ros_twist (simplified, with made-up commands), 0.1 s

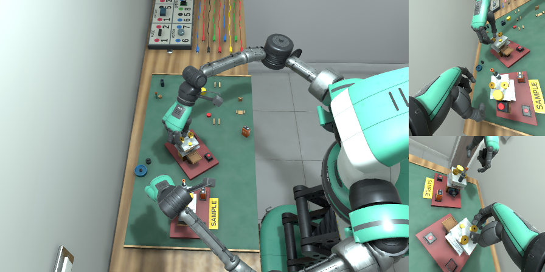R 585 -161 151, 0 -1 -100, 56 83 0, 17, tips 15 30 124, 24 62 125, 6 62 125, -10 43 56, -22 41 51. L 605 75 183, 0 0 -100, -50 87 0, 38, tips 15 -10 114, 15 -83 115, 6 -43 74, -10 -41 66, -22 -39 60. Base. Camera 488 522 1157, 2 -57 -82, -100 -2 0

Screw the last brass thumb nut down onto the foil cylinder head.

right_twist: {linear: {x: 0.003, y: -0.004, z: -0.007}, angular: {x: 0.00, y: 0.03, z: 2.02}}
right_gripper: {position: 0.017}
right_thumb: {thumb_x: 0.000, thumb_y: 0.000, thumb_z: 0.000}
right_index: {index_x: 0.000, index_y: 0.000, index_z: 0.000}
right_middle: {middle_x: 0.000, middle_y: 0.000, middle_z: 0.000}
right_ring: {ring_x: 0.000, ring_y: 0.000, ring_z: 0.000}
right_little: {little_x: 0.000, little_y: 0.000, little_z: 0.000}
left_twist: {linear: {x: 0.000, y: 0.000, z: 0.000}, angular: {x: 0.00, y: 0.00, z: 0.00}}
left_gripper: {position: 0.038}
left_thumb: {thumb_x: 0.000, thumb_y: 0.000, thumb_z: 0.000}
left_index: {index_x: 0.000, index_y: 0.000, index_z: 0.000}
left_middle: {middle_x: 0.000, middle_y: 0.000, middle_z: 0.000}
left_ring: {ring_x: 0.000, ring_y: 0.000, ring_z: 0.000}
left_little: {little_x: 0.000, little_y: 0.000, little_z: 0.000}
cmd_vel: {linear: {x: 0.000, y: 0.000}, angular: {z: 0.00}}
